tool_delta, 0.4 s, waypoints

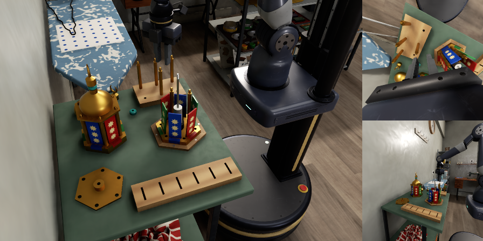R -55 509 828, 0 100 -1, 87 0 -50, 24. Base. Camera 683, 0 68 73, 100 0 0

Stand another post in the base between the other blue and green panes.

R506482518501500500500 B500500500
